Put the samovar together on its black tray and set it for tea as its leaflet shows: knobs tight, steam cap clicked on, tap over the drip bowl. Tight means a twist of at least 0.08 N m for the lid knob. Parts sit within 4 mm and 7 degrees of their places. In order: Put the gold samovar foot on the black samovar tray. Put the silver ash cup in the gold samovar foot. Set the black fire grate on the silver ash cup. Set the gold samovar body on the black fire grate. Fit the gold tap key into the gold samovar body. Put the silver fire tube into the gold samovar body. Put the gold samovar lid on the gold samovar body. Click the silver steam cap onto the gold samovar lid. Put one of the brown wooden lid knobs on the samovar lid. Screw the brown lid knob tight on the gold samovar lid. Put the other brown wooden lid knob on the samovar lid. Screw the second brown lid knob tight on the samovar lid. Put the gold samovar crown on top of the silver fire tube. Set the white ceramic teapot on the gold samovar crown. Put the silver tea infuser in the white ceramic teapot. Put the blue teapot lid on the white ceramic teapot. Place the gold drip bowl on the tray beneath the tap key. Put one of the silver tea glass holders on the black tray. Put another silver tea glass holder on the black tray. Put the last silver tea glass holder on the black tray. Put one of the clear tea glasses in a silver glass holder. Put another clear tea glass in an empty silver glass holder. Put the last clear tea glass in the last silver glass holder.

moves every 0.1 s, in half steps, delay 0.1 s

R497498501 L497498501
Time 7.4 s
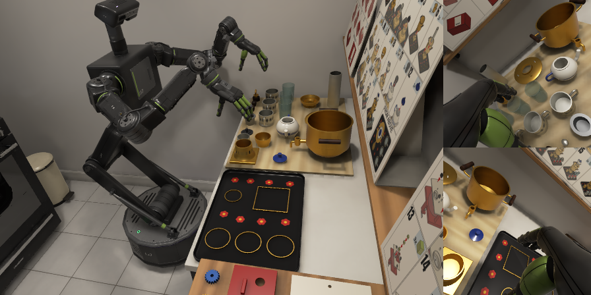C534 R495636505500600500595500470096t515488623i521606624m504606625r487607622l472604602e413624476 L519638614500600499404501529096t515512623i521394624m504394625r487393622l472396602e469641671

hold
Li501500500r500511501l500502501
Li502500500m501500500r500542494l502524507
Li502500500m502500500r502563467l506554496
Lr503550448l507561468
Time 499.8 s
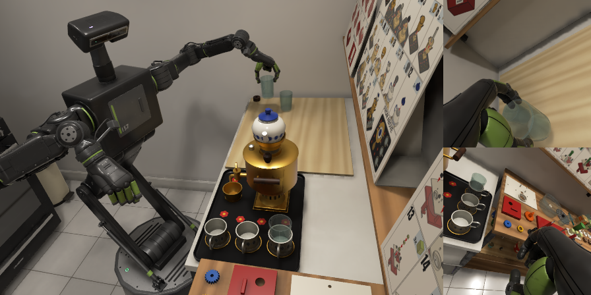C534 R421640406500600499583499444008t517531606i518564608m507543574r490541566l478539560e329613398 L531648597501600500400501502058t515490625i524418625m506418625r490458556l478458551e445622638

L437502406499512502500
L441502406499512502500
L446500404499512502500e529500489
L452500400499512502500
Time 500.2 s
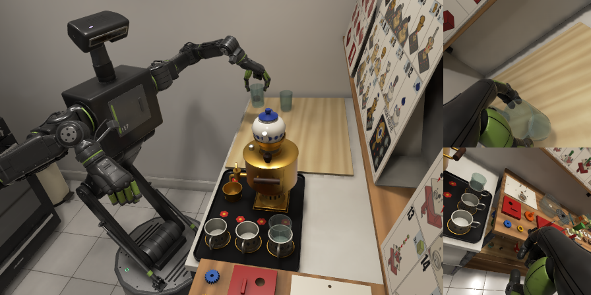C534 R420640406500600500583500444008t517531606i518564608m507543574r490541566l478539560e329613398 L518649577501600500401501510058t515490625i524418625m506418625r490458556l478458551e447621637

L458500398499514502500
L462500398499512502500
L466498395499512502500
L468498396499512502500
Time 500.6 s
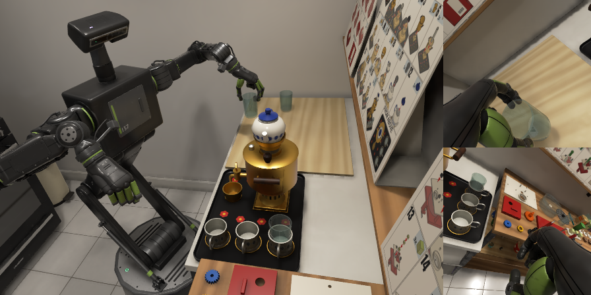C534 R421640406500600499583499444008t517531606i518564608m507543574r490541566l478539560e329613398 L510649555501600500402501519058t515490625i524418625m506418625r490458556l478458551e461617631

L468500396499512502500
L469500397500512500500
L469498397500512500500
L468498396500512500500e577470410
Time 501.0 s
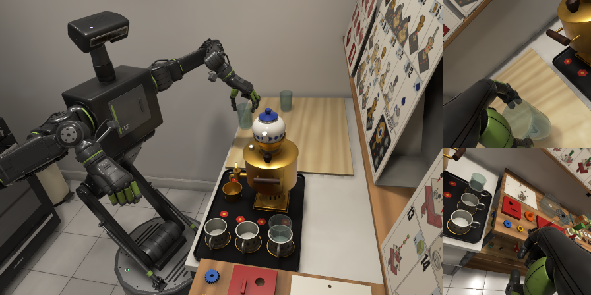C534 R421640406500600499583500444008t517531606i518564608m507543574r490541566l478539560e329613398 L503649533500600500404500528058t515490625i524418625m506418625r490458556l478458551e479613616

L469498397500512500500e569468404
L469496398498512499500
L464498399497510501500
L461498402500510500500
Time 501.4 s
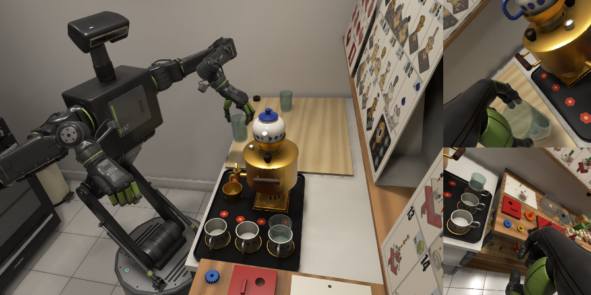C534 R421640406500600500583500444008t517531606i518564608m507543574r490541566l478539560e329613398 L497649513500600500406500535058t515490625i524418625m506418625r490458556l478458551e490608599

L455498404500512500500
L449498407498512499500e523482390
L444498409498512499500e513480388
L441498412498512499500e504484388
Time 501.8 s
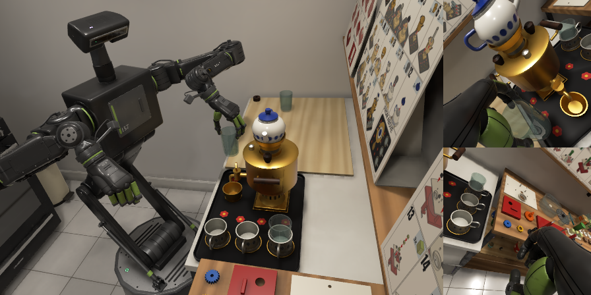C534 R421640405500600500583500444008t517531606i518564608m507543574r490541566l478539560e329613398 L486649489500600500410500544058t515490625i524418625m506418625r490458556l478458551e498603569

L441498412500512500500e500492393
L448496409500512500500e492494396
L461498406497510501500e484494403
L482498402497510501500
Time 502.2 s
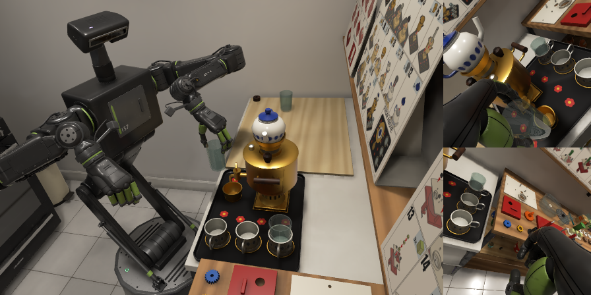C534 R421640405500600500583500444008t517531606i518564608m507543574r490541566l478539560e329613398 L475649469500600500414500551058t515490625i524418625m506418625r490458556l478458551e496602546

L505498399498512499500t502485499i499507500r500499500
L527498400498512499500
L543498403498512499500
L552496407497512501500
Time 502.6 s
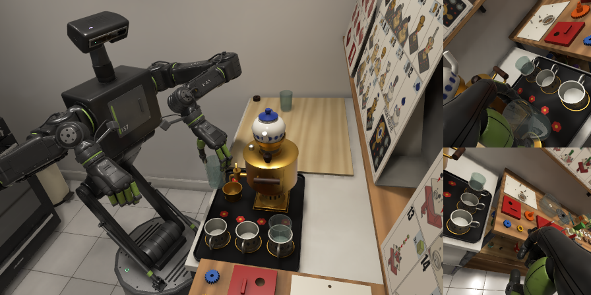C534 R421640405500600500583500444008t517531606i518564608m507543574r490541566l478539560e329613398 L479650447500600501419500558058t516491625i524418626m506418625r490457556l478458551e491603531

L554498408497512501500e475506447
L555500411498512499500
L555504411498512499500
L550522417498512499500
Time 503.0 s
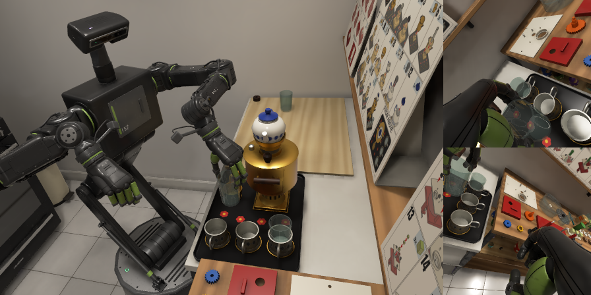C534 R421640405500600500583500444008t517531606i518564608m507543574r490541566l478539560e329613398 L490650426499600501424499565058t516491625i524418626m506418625r490457556l478458551e485606519

L546542426496510498500
L531554455496508498500
L516552483496506498500
L507532499
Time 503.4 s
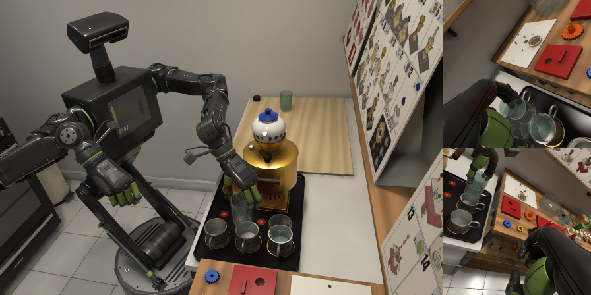C534 R421640405500600500583500444008t517531606i518564608m507543574r490541566l478539560e329613398 L496661415499600500428499570058t516491625i524418626m506418626r490457556l478458551e479614510

hold
L500498504t500485499
hold
L501498503
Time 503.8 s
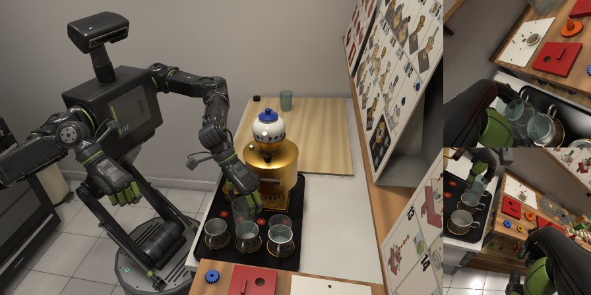C534 R421640405500600500583500444008t517531606i518564608m507543574r490541566l478539560e329613398 L496663415500600499428500570058t515491625i524418626m506418626r490457556l478458551e479615510

L506504507502500501500
L509512510
L507530510501498503500e500512500
L502544505e496520494
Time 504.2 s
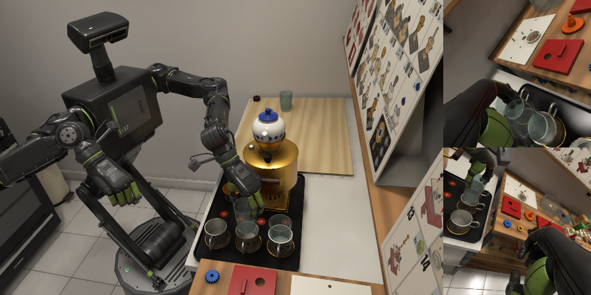C534 R421640405500600500583500444008t517531606i518564608m507543574r490541566l478539560e329613398 L498666416499600500428499569058t515490625i524418626m506418626r490457556l478458551e480616511

L497552501e494526495
L497550501
L498536504
L498520504
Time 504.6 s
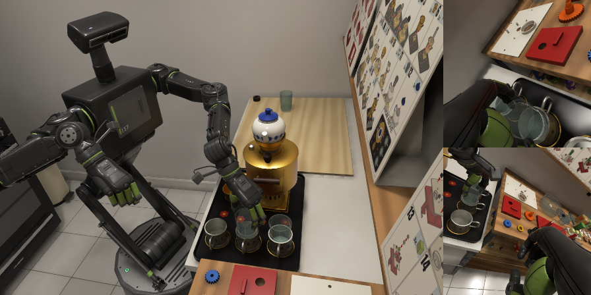C534 R421640405500600500583500444008t517531606i518564608m507543574r490541566l478539560e329613398 L498677416498600501428498569058t515491625i524418626m506418626r490457556l478458551e479621510

L500510504
Lt499485498
hold
hold
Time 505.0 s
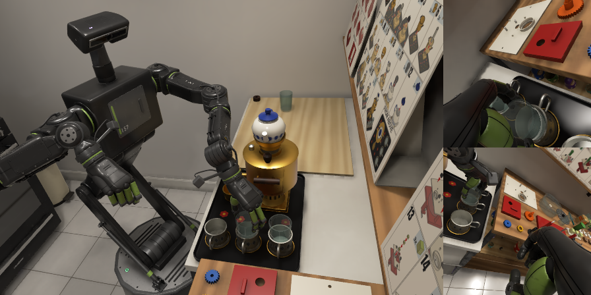C534 R421640405500600500583500444008t517531606i518564608m507543574r490541566l478539560e329613398 L498679416498600501428498569058t515490624i524418626m506418626r490457556l478458551e479622510

hold
L498496504
L499496506
hold
hold
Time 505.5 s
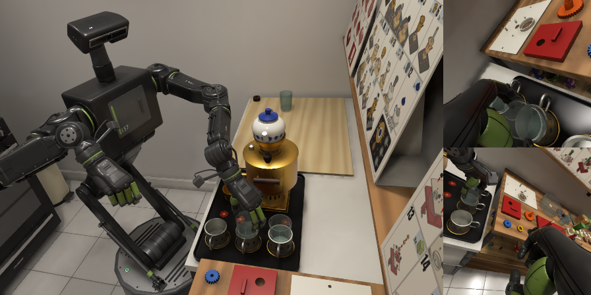C534 R421640405500600500583500444008t517531606i518564608m507543574r490541566l478539560e329613398 L498678416498600501428499569058t514490624i524418626m506418626r490457556l478458551e479622510

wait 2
L498494504t502485499
L498492504
L497492501
L496494498
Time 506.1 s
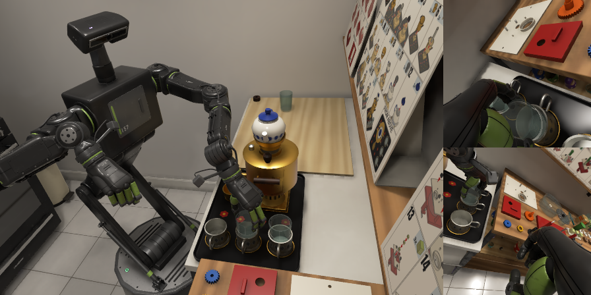C534 R421640405500600500583500444008t517531606i518564608m507543574r490541566l478539560e329613398 L498678416498600501428499569058t515490624i524418626m506418626r490457556l478458551e479622510

L496498500
L497502501
hold
hold
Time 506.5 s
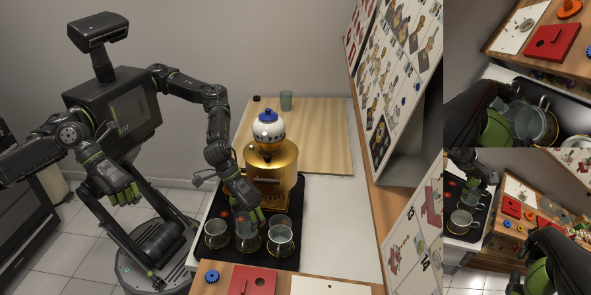C534 R421640405500600500583500444008t517531606i518564608m507543574r490541566l478539560e329613398 L497678415498600501428498569058t515490624i524418626m506418626r490457556l478458551e479622510

hold
L500498504t500492500i499504500m500504500
Lt500499500i500501500m500501500
Lt500502500i500498500m500498500
Lt500504500i500496500m500496500
Lt500506500i500492500m500492500r500501502l500501501
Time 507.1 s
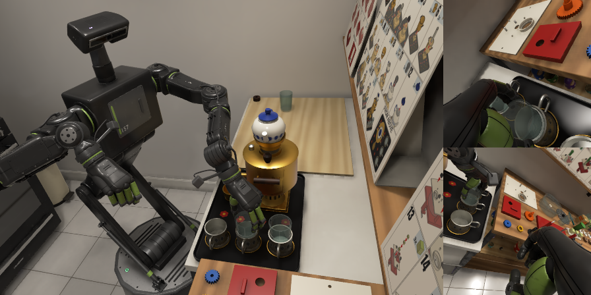C534 R421640405500600500583500444008t517531606i518564608m507543574r490541566l478539560e329613398 L497679416498600501428499569062t515493624i524416626m506416626r490457556l478458551e479623510

Li500494500r500502503l500501504
Lt500502500r500503505l500501503
Lm500499500r500502506l501501505
Ll501500503
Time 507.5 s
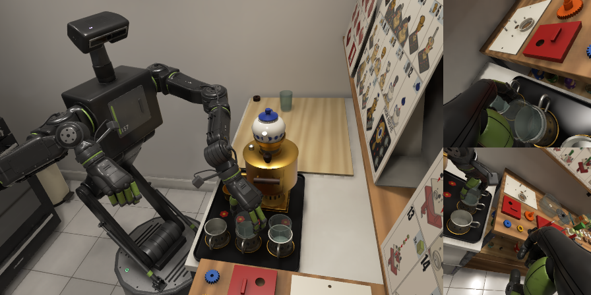C534 R421640405500600500583500444008t517531606i518564608m507543574r490541566l478539560e329613398 L497679416498600501428498569073t515497624i524410626m507409626r490460560l478460554e479623510

Lm500501499r500500504l500500503
Ll500500502
Lr500500502
hold
L498486504l501500501
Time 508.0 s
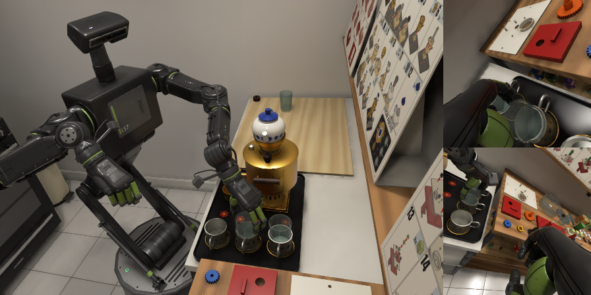C534 R421640405500600500583500444008t517531606i518564608m507543574r490541566l478539560e329613398 L497679416498600501428498569072t515497624i524410626m506410625r490460566l478460558e479623510

L498466504
L496444509l500501501
Re500500500 L488426523l500501501e515456515
L473422545t500504500i500495499m500495500
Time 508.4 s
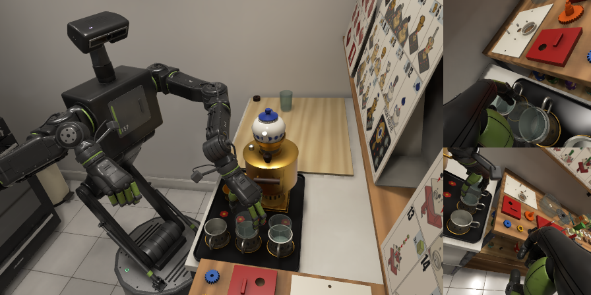C534 R421640405500600500583500444008t517531606i518564608m507543574r490541566l478539560e329613398 L497671417498600501428499569072t515497624i524410626m506410625r490460566l479461559e481617512

L458444571
L448470588i500496500
L442486597502500501500e537484565
L439494598e530482561
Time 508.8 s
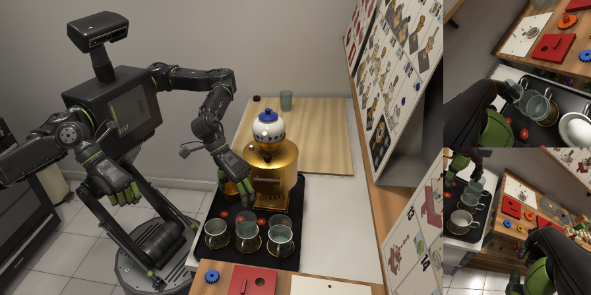C534 R421640405500600500583500444008t517531606i518564608m507543574r490541566l478539560e329613398 L489661429499600500428499569081t515501624i524405625m507406625r490460566l479461560e488612522

L440498596i500501500
L445498600
L453496602
L465498607
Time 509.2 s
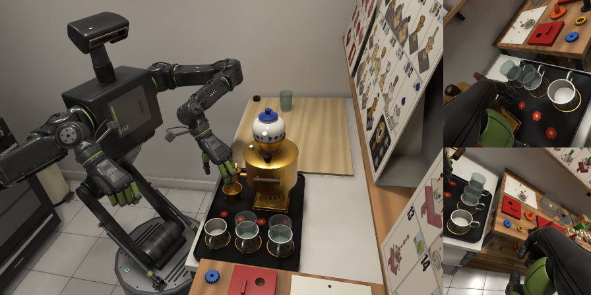C534 R420640405500600500583500444008t517531606i518564608m507543574r490541566l478539560e329613398 L476660452499600500428499569081t515501624i524406625m507405625r490460566l479461560e495609540

L479498611
L496496612e514492592
L512496610e509492607
L526498610
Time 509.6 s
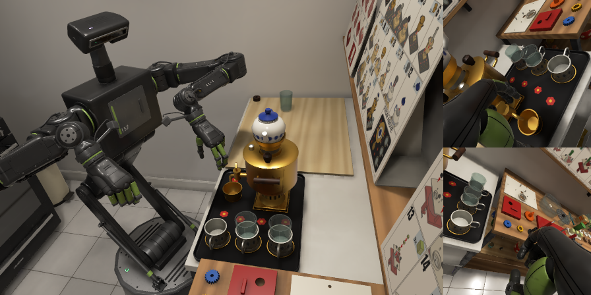C534 R421640405500600500583500444008t517531606i518564608m507543574r490541566l478539560e329613398 L473659475499600500428499569081t515501624i524406625m507405625r490460566l479461560e499608560

L533498607
L541496604
L548496600
L554498596e453510630
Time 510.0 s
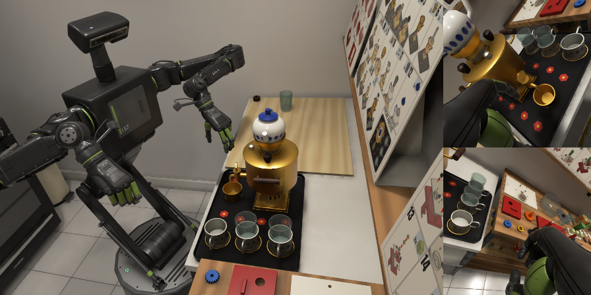C534 R421640405500600500583500444008t517531606i518564608m507543574r490541566l478539560e329613398 L481659497499600500428499569081t515501624i524406625m507405625r490460566l479461560e495611588

L560496592e442508625
L563496589
L564496588
L564496588500498500500
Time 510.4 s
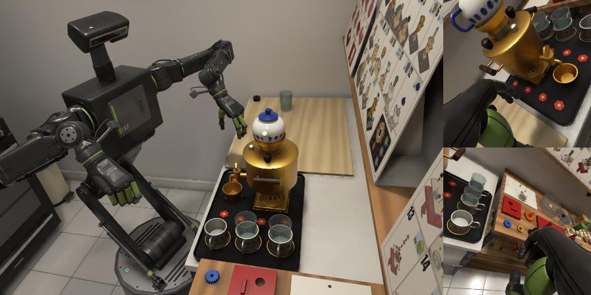C534 R421640406500600500583500444008t517531606i518564608m507543574r490541566l478539560e329613398 L494658517499600501428498569081t515501624i524406625m507405625r490460566l479461560e481613613

L566496588500496500500
L568496589500494500500
L567496587500494500500
L567496587501492498500
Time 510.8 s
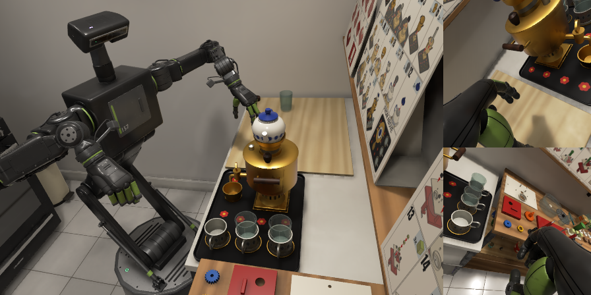C534 R421640406500600500583500444008t517531606i518564608m507543574r490541566l478539560e329613398 L509658536498600500426499567081t515501624i524406625m507405625r490460566l479461560e467616626

L567494587501492498500
L566496584500494500500
L566496584500494500500
L567496587501494498500
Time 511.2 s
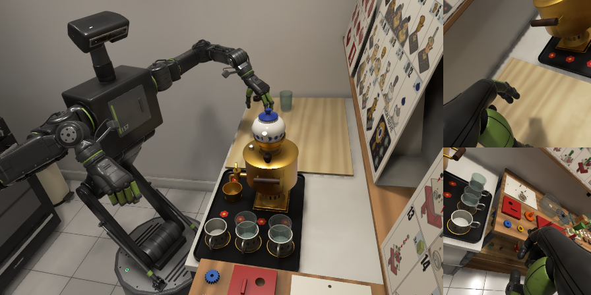C534 R421640406500600500583500444008t517531606i518564608m507543574r490541566l478539560e329613398 L523657555498600500422499563081t515501624i524406625m507405625r490460566l479461560e460617631

L567496587501494498500e487506505
L567496587501494498500e496506500
L564494588500492500500e501502498
L561494589500492500500e504498495
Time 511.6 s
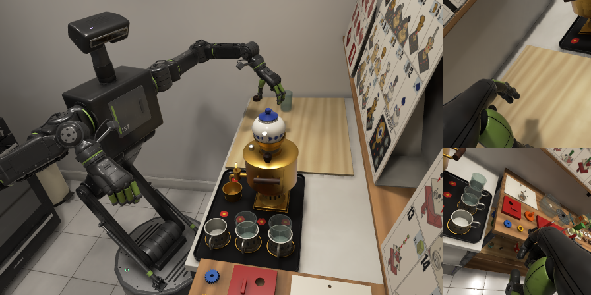C534 R421640406500600500583500444008t517531606i518564608m507543574r490541566l478539560e329614398 L538656573499600500420499559081t515501624i524406625m507405625r490460566l479461560e459617632

L558496591501494498500e507498494
L553496593501494498500e508500492
L546494597501494498500e512498492
L539496598501494498500e512498492
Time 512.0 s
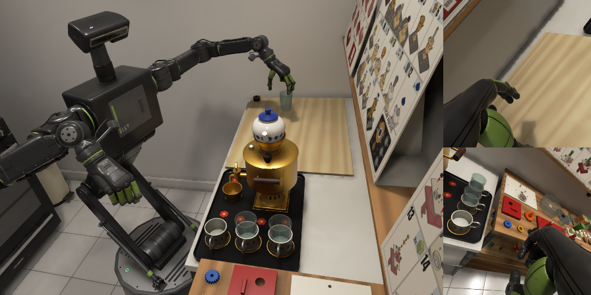C534 R421640406500600500583499444008t517531606i518564608m507543574r490541566l478539560e329613398 L550656594499600500417499555081t515501624i524406625m507405625r490460566l479461560e461617631

L536498601503492499500e515498491
L530510599503492499500
L527530591501494498500
L520550572501494498500
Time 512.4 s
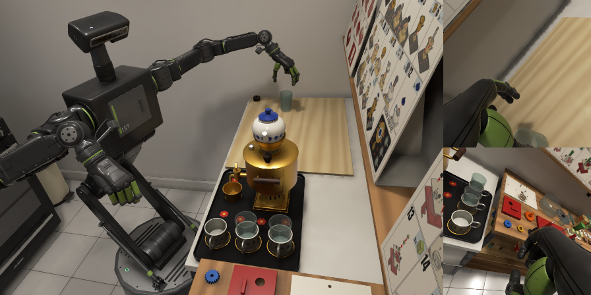C534 R421640406500600500583500444008t517531606i518564608m507543574r490541566l478539560e329613398 L557658615499600500414500551081t515501624i524406625m507405625r490460566l479461560e465617628

L511558540
L502548514
L499522502500498500500
hold
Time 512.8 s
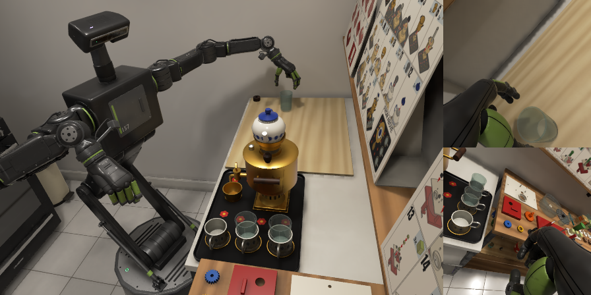C534 R421640406500600499583500444008t517531606i518564608m507543574r490541566l478539560e329613398 L560669623500600500413500549081t515501624i524406625m507405625r490460566l479461560e466617627

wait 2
L498498499
hold
L498498495
hold
